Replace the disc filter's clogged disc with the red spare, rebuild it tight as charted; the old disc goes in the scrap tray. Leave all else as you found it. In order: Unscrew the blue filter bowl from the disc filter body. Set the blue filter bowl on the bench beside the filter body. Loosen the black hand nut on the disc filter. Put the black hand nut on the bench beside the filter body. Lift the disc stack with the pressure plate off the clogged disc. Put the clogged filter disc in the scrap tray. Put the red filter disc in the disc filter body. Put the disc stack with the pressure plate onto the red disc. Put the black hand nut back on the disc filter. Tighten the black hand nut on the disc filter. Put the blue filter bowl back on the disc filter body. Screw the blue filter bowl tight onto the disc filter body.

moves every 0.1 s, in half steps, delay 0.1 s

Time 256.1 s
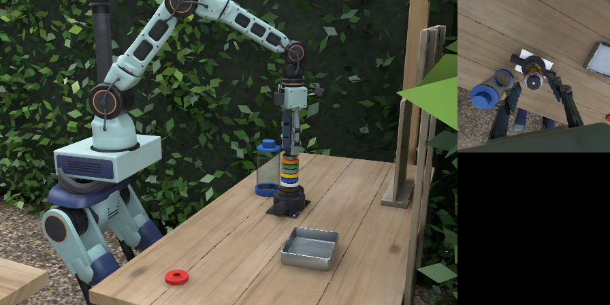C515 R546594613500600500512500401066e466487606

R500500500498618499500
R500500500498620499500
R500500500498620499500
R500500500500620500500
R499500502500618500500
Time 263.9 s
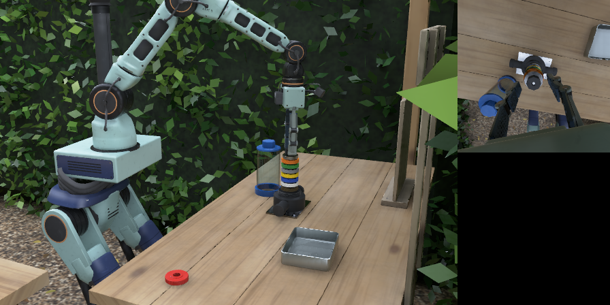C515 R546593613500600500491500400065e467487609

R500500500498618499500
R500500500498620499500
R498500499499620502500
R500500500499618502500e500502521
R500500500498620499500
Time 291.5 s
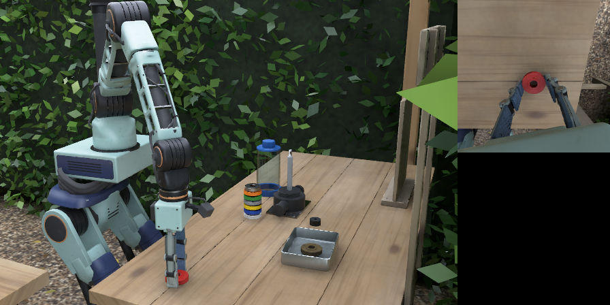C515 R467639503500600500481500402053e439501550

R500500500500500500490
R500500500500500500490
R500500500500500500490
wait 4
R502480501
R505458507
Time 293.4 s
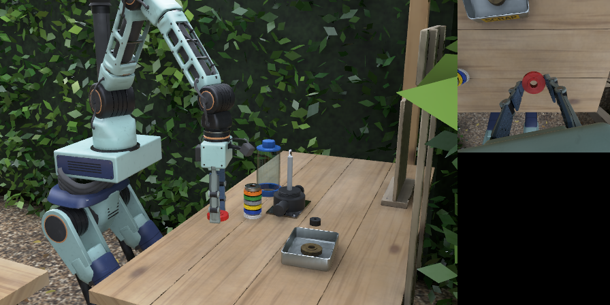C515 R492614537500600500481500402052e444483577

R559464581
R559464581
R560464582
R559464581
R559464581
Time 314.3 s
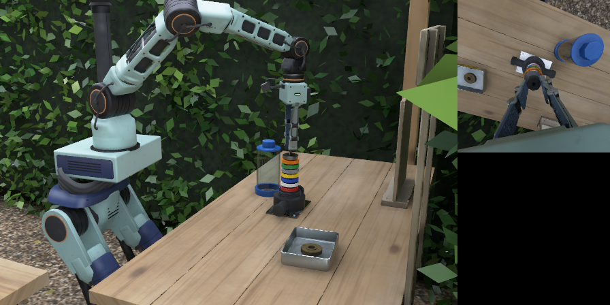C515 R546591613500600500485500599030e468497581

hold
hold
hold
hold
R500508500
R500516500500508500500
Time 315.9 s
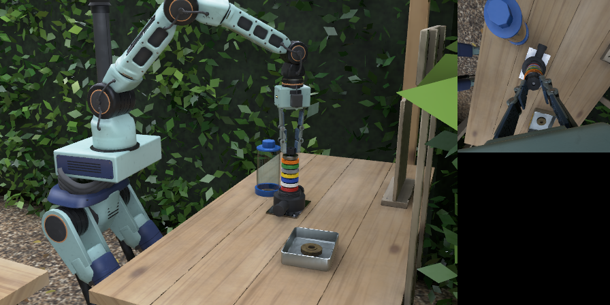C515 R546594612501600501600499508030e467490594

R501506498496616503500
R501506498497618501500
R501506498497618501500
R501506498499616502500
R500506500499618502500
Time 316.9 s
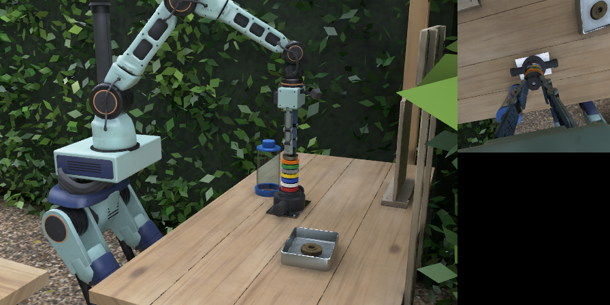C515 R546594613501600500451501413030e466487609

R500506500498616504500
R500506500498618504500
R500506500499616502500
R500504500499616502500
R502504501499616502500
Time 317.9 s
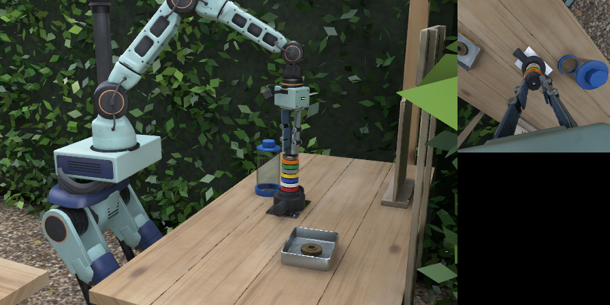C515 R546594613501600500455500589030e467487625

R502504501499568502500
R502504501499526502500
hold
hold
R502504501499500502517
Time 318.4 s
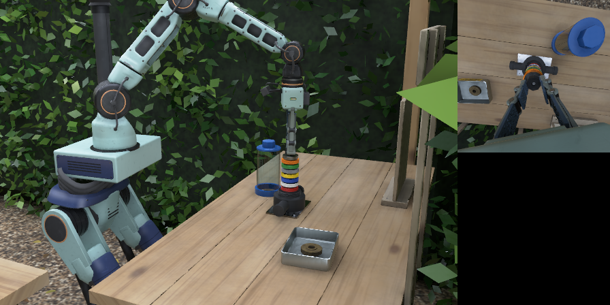C515 R546594613501600500506500600030e467488629

hold
hold
hold
R500500500500492500518
R500500500500450500500
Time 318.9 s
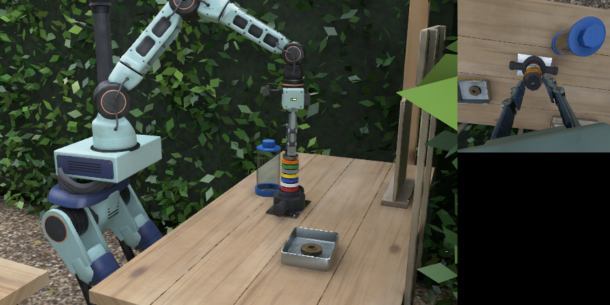C515 R546594613500600500506500600047e468489629

R498500499502406501500
R498500499502384501500
R501500498502380501500
R500500500502380501500
R500500500503378499500
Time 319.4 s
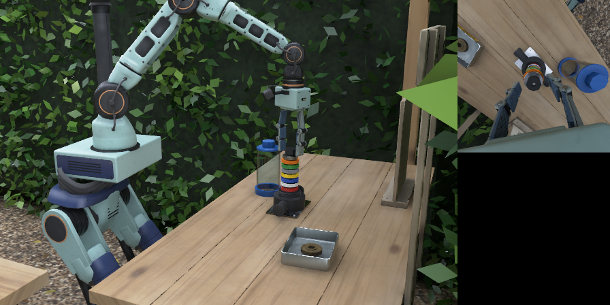C515 R546595613500600500433500574066e467488623

R500500500503380499500
R500500500500380500500
R500500500500380500500
R500500500502382501500
R500500500502380501500
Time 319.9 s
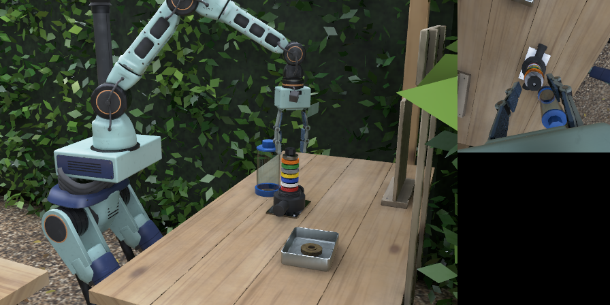C515 R546594613500600499405500470066e467487615

R500500500502380501500
R498500499502380501500
R498500499502378501500
R500500500502382501500
R500500500502380501500
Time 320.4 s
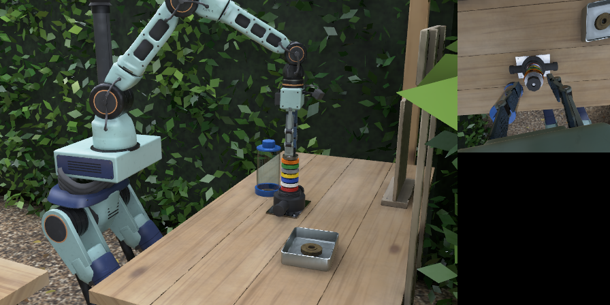C515 R546594613500600500485500401066e467487608

R500500500501380498500
R500500500501382498500
R500498500502378501500
R502500501502380501500
R500500500502382501500
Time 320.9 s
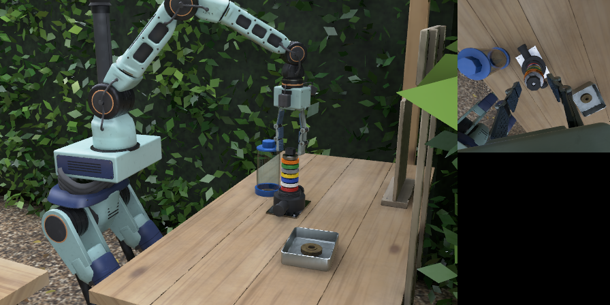C515 R546594613500600500583500445066e467489600

R500500500500382500500
R500500500501382498500
R499500502502382501500
R498500499502380501500
R500500500502380501500
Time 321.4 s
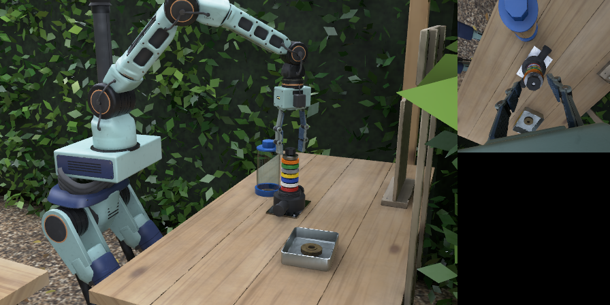C515 R546594613500600500586500551066e468492592

R500500500502382501500
R500500500501388498460
R501500498501430498460
R500500500500474500460
R502500501500496500460
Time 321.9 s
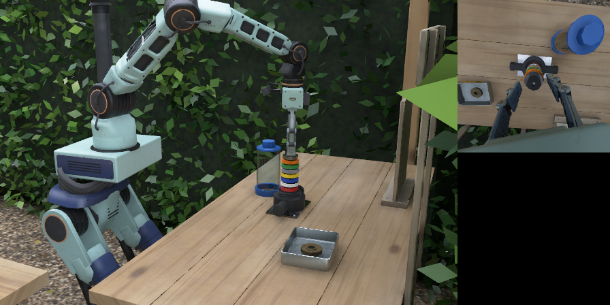C515 R546594612500600500507500600059e468495584

R500500500500500500460
R498500499500502500467
hold
hold
R498500499500508500500
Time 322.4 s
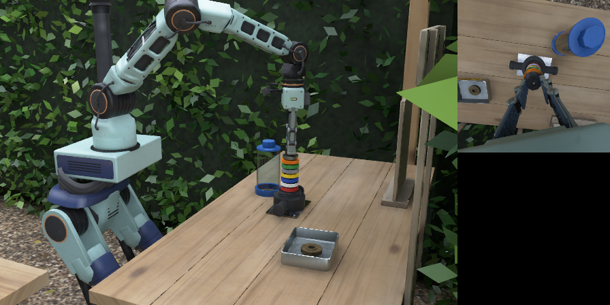C515 R546594613500600500505500600030e468495584

R498500499500550500500
R498500499499596502500
R498500499499616502500
R497500501499620502500
R499500502497620501500e498488529
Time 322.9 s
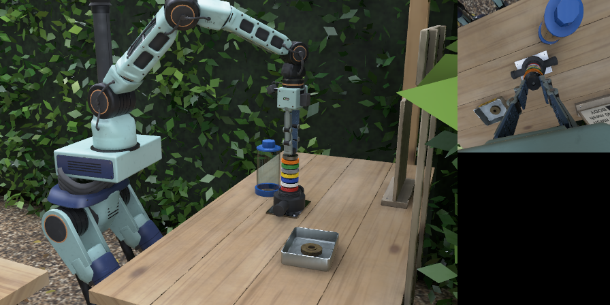C515 R546594612500600500559500580030e468493588

R499500502497620501500
R499500502499620502500
R499500502497620501500
R501500503497620501500
R502500501499618502500
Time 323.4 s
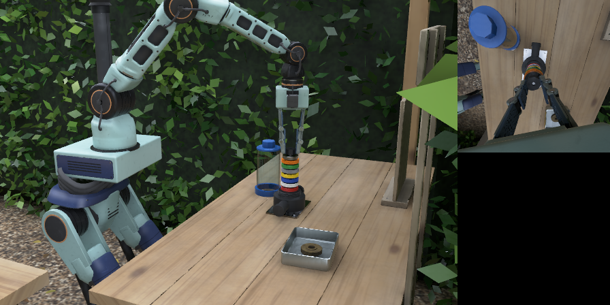C515 R546594612501600500598499480030e467489597

R502500501499620502500
R502500501499620502500
R502500501499620502500
R502500501499620502500
R503500499499622502500
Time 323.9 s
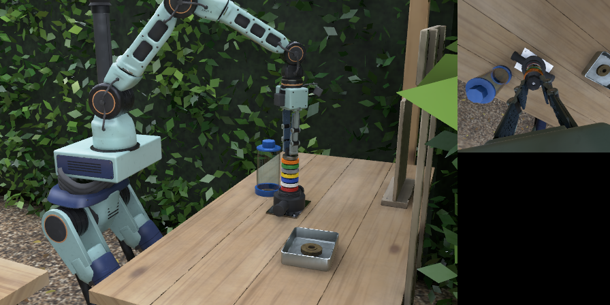C515 R545594613501600500526500403030e466487605

R503500499499620502500
R503500499497620501500
R503500499497620501500
R504500497497620501500
R502500496497618501500
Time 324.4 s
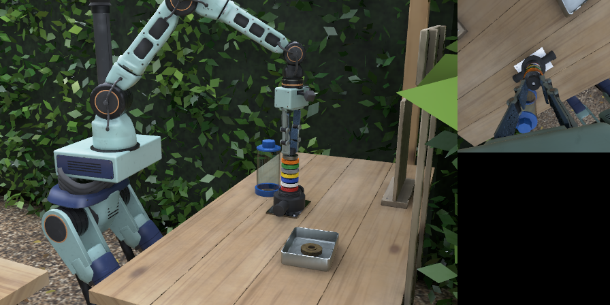C515 R546594613500600501423501436030e467487613

R502500496497622501500
R502500496497622501500
R502500496496618503500
R501500498496618503500
R499500497497622501500
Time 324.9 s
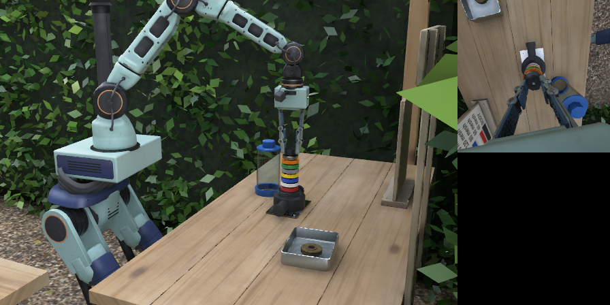C515 R546594613501600501408500540030e467487621

R499500497497622501500
R499500497499622502500
R498500499499612502500
R498500499499572502500
R498500499499526502500
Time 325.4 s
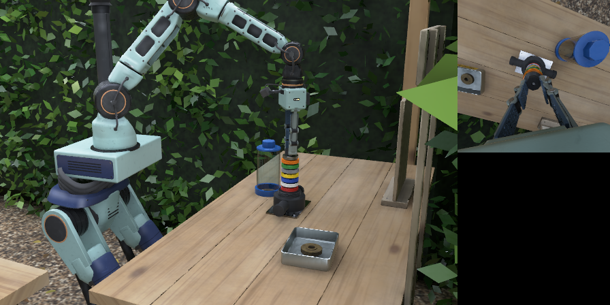C515 R546594613501600500495500600030e467488629

hold
hold
R498498499499500502517
hold
hold
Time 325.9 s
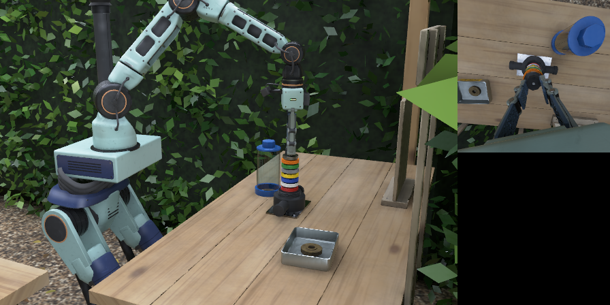C515 R546594613501600500507500600032e467489630

hold
R501502503
hold
R500500500500490500518
R500500500500450500500
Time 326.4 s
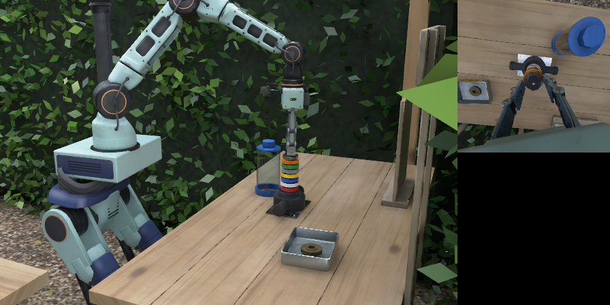C515 R546594613500600500506500600049e467489630

R500500500502406501500
R500500500502384501500
R501500498500380500500
R500500500500380500500
R500500500502382501500
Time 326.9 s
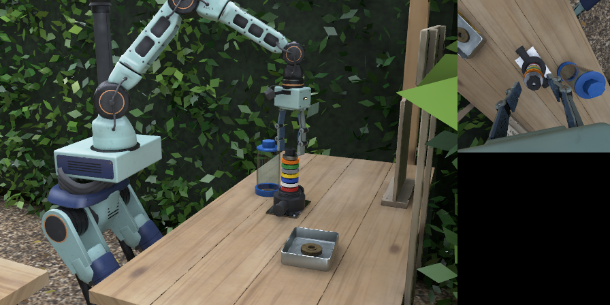C515 R546594613500600500424500565065e467488624

R500500500502380501500
R501500498502380501500
R498500499502382501500
R498500499502380501500
R500500500502380501500
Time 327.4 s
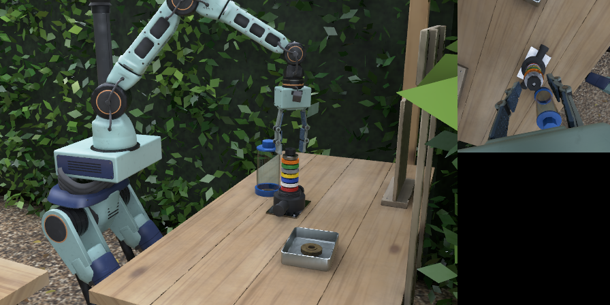C515 R546594613500600500408500460065e467487616

R500500500502382501500
R500502500503380499500
R500500500503378499500
R500500500500378500500
R500500500500378500500
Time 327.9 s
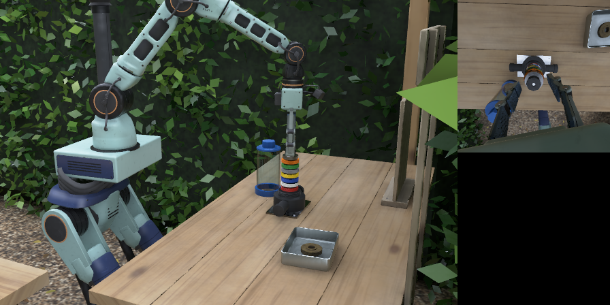C515 R546594613500600500496500400065e467487609

R500502500502382501500
R501500498502380501500
R500500500502378501500
R500500500502378501500
R500500500502380501500
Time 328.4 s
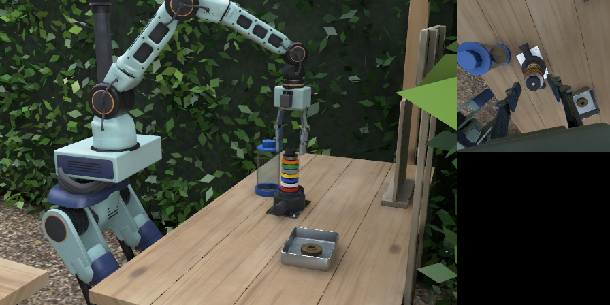C515 R546594613500600500589500454065e467488601

R500500500503382499500
R500500500501380498500
R500500500501380498500
R500500500502382501500
R500500500502382501500
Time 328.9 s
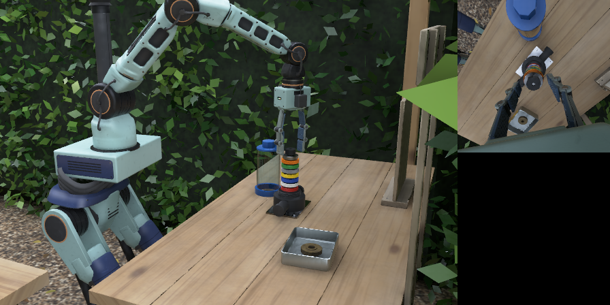C515 R546594613500600500581500559065e468491593

R500500500502380501500
R500500500501386498460
R500500500501428498460
R500500500500476500460
R500500500500498500460
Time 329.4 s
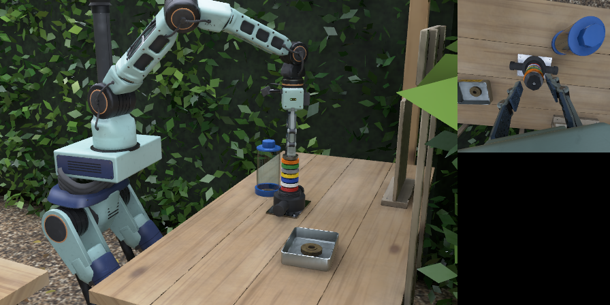C515 R546594612500600500506500600053e468495585

R500502500500500500460
R500500500500500500467
hold
hold
R500500500500510500500
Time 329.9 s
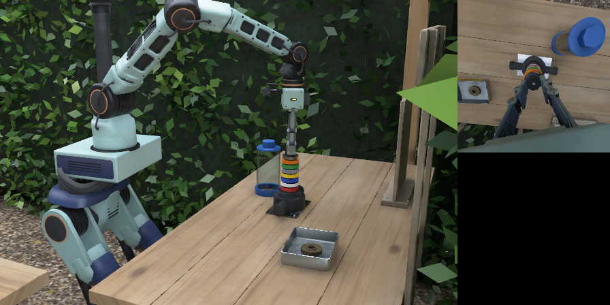C515 R546594613500600500506500600030e468495585

R500500500500550500500
R500500500499594502500
R500500500499616502500
R500500500499620502500
R500500500497620501500
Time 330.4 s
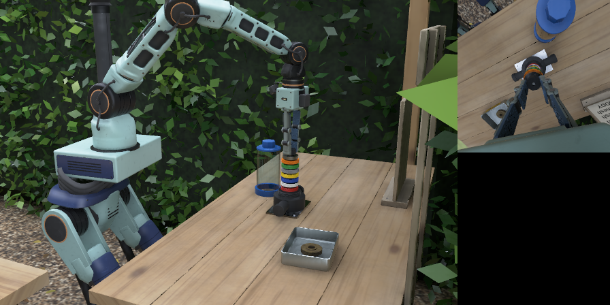C515 R546594612500600500569500573030e468492590

R500500500497622501500
R500500500497620501500
R500500500497620501500
R502500501496620503500
R502500501498618504500
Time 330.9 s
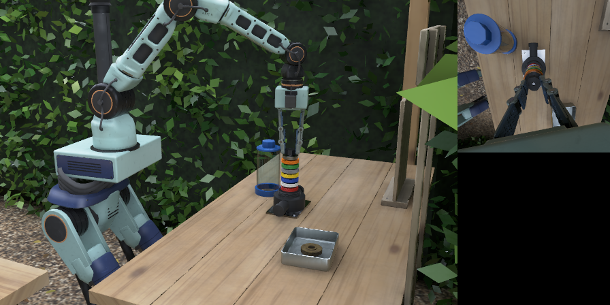C515 R546594612501600501595499469030e467489598

R502500501499620502500
R502500501497618501500
R502500501497622501500
R502500501497622501500
R503500499498618499500
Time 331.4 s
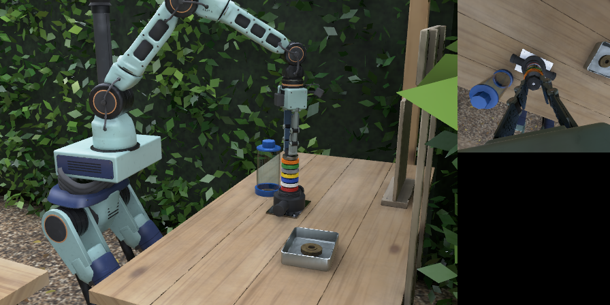C515 R546594613500600500514500401030e467487607

R503500499497622501500
R503500499497620501500e502500522
R503500499497618501500
R501500498497620501500
R501500498497622501500
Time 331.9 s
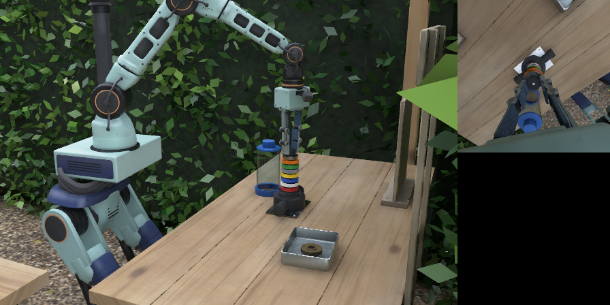C515 R546594613500600501417501445030e467487613

R501500498497618501500
R501500498496620503500
R501500498496620503500
R501500498496620503500
R501500498496620503500
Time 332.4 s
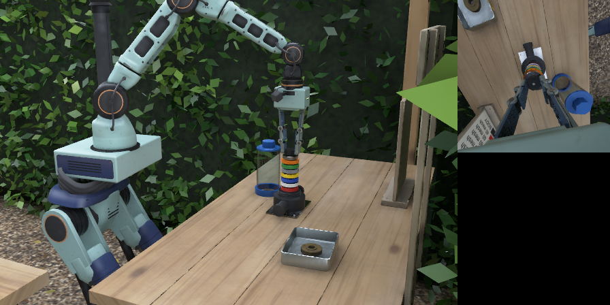C515 R546595613501600501414500551030e467487621

R501500498497620501500
R501500498497618501500
R500500500497612501500
R500500500499572502500
R500500500499524502500
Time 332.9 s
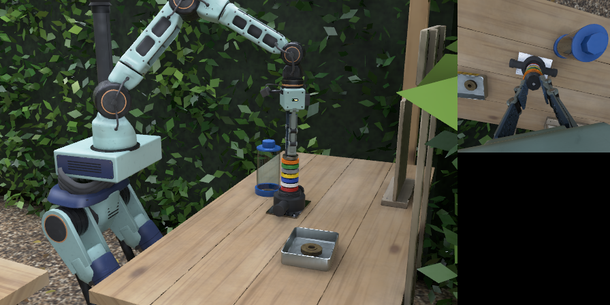C515 R546595613500600500502500600030e467489630

hold
hold
R500500500499500502517
hold
hold
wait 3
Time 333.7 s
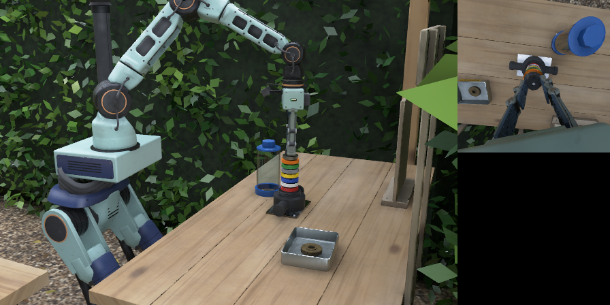C515 R546595613500600500506500600038e468489630

R498500499500492500518
R498500499500450500500
R500500500500406500500
R500500500502386501500
R500500500502382501500
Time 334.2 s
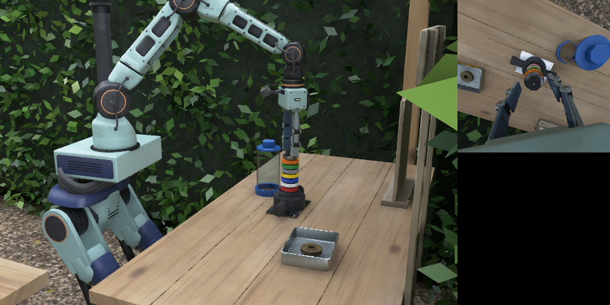C515 R546595613500600500471500596066e467489628

R500500500503380499500
R500500500503378499500
R500500500500378500500
R500500500500382500500
R500500500502380501500
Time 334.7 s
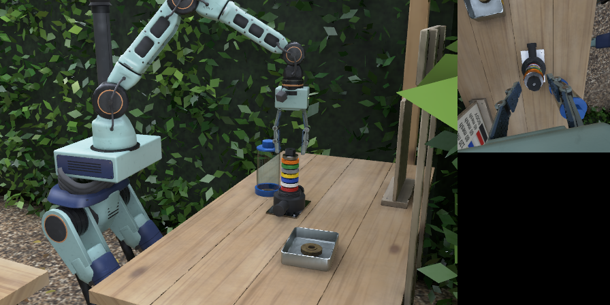C515 R546595613500600500401500515066e467487620

R500500500502382501500
R500500500502382501500
R500500500502380501500
R500500500502380501500
R500502500502382501500
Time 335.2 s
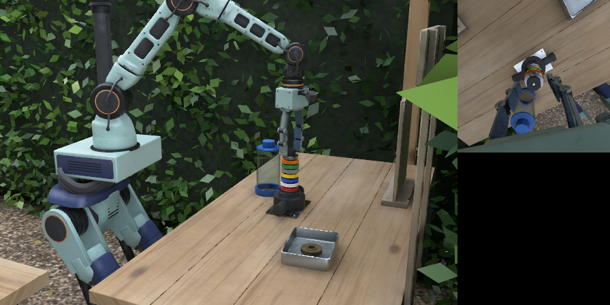C515 R546594613500600500444500417066e467487612

R500500500502382501500
R500500500502378501500
R500500500503382499500
R500500500503380499500
R500500500500380500500
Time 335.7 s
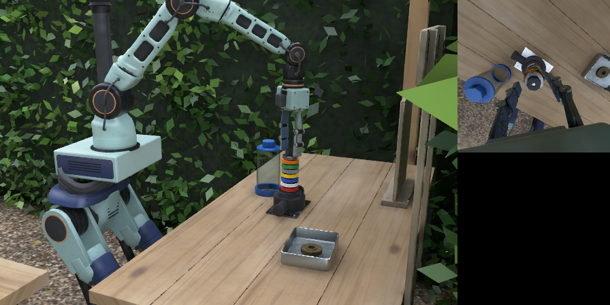C515 R546595613500600500549500413066e467488604

R500500500500382500500
R500500500502380501500
R500500500502378501500
R500500500503378499500
R500500500503380499500
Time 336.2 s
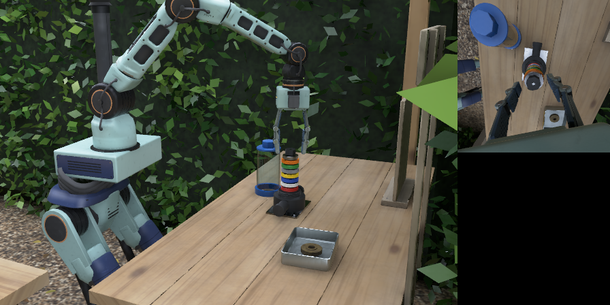C515 R546594612500600500600500507066e468490597

R500502500502382501500
R502502501500380500500
R500500500501380498500e503520461
R500498500503390499460
R498500499502432501460
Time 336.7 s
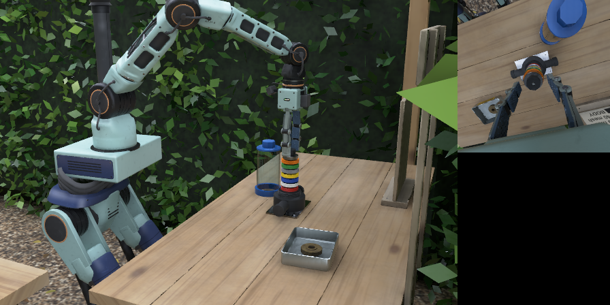C515 R546594613500600500537500593066e468494587

R500500500500474500460
R499500502500496500460
R500500500500500500460
hold
hold
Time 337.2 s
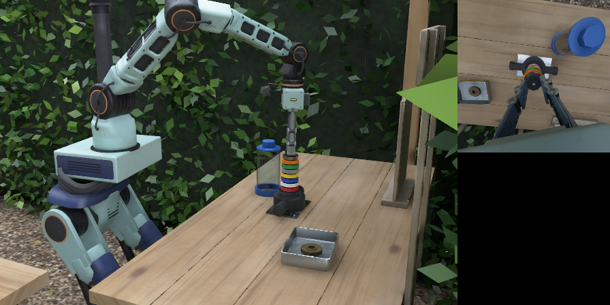C515 R546594613500600500507500600031e468495584

hold
R500502500500510500500
R500502500500550500500
R500502500500594500500
R500502500497614501500
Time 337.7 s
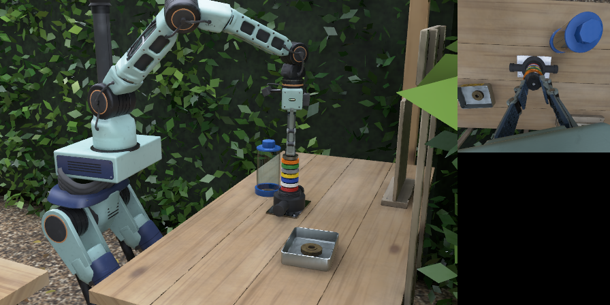C515 R546594613500600500523500597030e468495586

R500502500497620501500
R500502500497622501500
R500502500497620501500
R500502500497618501500
R500502500496620503500
